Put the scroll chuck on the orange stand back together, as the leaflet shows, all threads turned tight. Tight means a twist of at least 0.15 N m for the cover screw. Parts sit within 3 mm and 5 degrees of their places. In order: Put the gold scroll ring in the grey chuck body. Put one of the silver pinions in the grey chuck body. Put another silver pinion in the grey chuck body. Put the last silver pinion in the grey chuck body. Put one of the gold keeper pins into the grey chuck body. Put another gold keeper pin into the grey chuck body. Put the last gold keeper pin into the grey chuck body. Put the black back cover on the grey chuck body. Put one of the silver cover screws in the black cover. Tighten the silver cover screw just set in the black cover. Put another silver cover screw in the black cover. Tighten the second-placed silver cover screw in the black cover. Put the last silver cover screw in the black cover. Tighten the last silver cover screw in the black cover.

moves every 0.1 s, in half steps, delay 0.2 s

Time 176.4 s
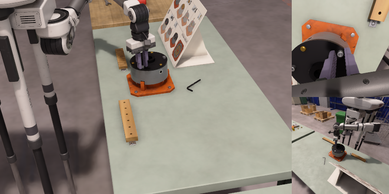C533 R484715635500600501430500429019e430646707

R500500500501382498500e499502502
R501500498501384498500e501506503
R500500500500382500500e500502500
R500500500498382499500e498498499
R500500500500382500500e503502499
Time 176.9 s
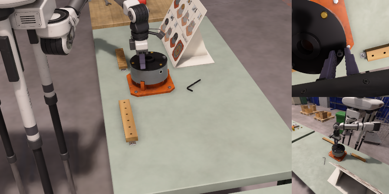C533 R484714635500600501530501405019e430646707

R500500500500382500500e501496498
R500500500500382500500e502506501
R500500500500392500481e500498500
R500500500500432500500
R500500500500474500500
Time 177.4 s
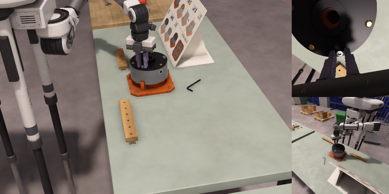C533 R484714635500600500600500492019e430646707

hold
R500500500500508500500
R500500500500548500500
R502500501500588500500
R502500501500608500500e510546511
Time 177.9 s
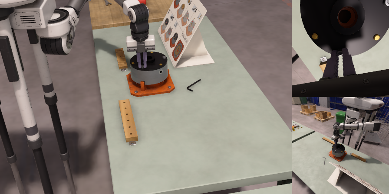C533 R483714635500600500599500489011e430646707

R503500499500612500500
R503500499500614500500
R503500499500614500500
R503500499500612500500
R503500499498612499500
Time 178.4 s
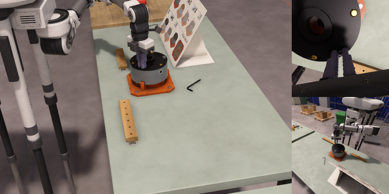C533 R483715635499600501551501414011e432656709

R503500499498614499500
R504500498498614499500
R504500498498612499500e509538501
R504500498498612499500
R504500498500614500500
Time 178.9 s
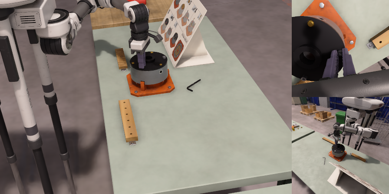C533 R483715635500600501451500413011e434665710

R502500497500614500500e504498498
R502500497498614499500e498494499
R502500497497612501500
R502500497499612502500e503500499
R502500497500614500500e497484501
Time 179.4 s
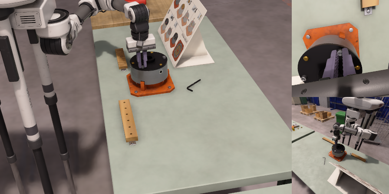C533 R483715635500600501400500499011e435668710

R500500496500614500500
R499500497500610500500
R499500497499590502500e502508501
R499500497499568502500e494478501
R499500497499556502500
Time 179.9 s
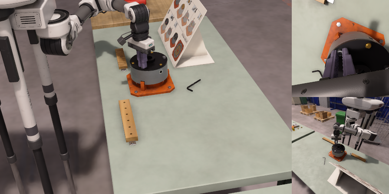C533 R484715635500600501446499584011e435669710

R499500497500554500500
R499500497500554500500
R498500499500556500500
R500500500500556500500
R501500498500552500500
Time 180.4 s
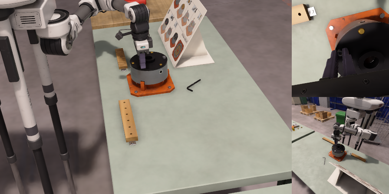C533 R484715635500600501494499600011e435668710

R501500498500534500500
hold
hold
R500500500500500500512
hold
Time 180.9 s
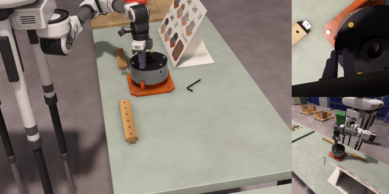C533 R484715635500600500524500597012e435670710

hold
hold
hold
hold
R498466499500500500516e492446497
R498428499e489418495
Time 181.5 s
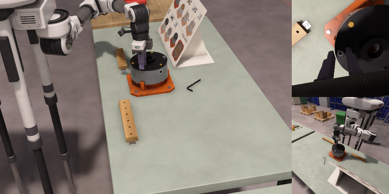C533 R484715635500600500524500597024e435670710

R499402502e489420491
R499398502e482414487
R500404500e482418484
R498416499e491444485
R498450499
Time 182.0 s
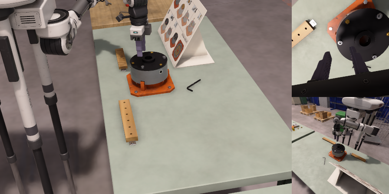C533 R484694635500600500524499597040e431648707

hold
hold
R500500500
hold
hold
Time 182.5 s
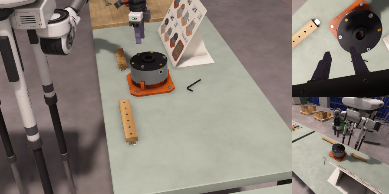C533 R484685635500600500524500597040e431645706

hold
hold
hold
hold
hold
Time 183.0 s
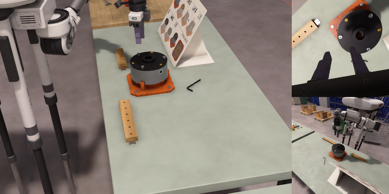C533 R483685635500600500524500597040e431645706

hold
hold
hold
hold
hold
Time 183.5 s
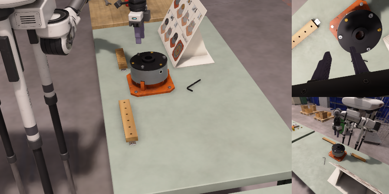C533 R483685635500600500524500597040e431645706

done
